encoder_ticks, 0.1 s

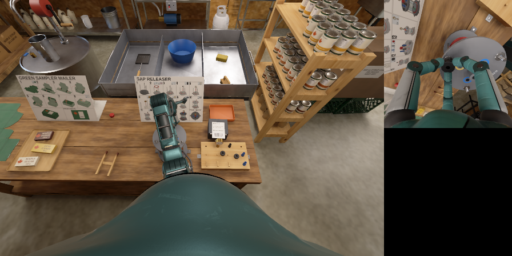R joints -17 28 86 -13 -76 -162, 576 129 213, 1 0 -100, -100 3 -1, 22, tips 0 -18 152, 17 10 151, -18 10 152. Torso joints 819. Base. Head 1 57. Camera 99 1 900, 54 1 -84, 3 -100 0
1850,2365,3030,1901,1187,204,22,0,-18,152,17,10,151,-18,10,152,819,0,0,2048,2065,2700

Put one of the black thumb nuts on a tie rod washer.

1849,2365,3028,1900,1189,206,7,0,-2,144,-1,0,142,1,-3,140,819,0,0,2048,2065,2700
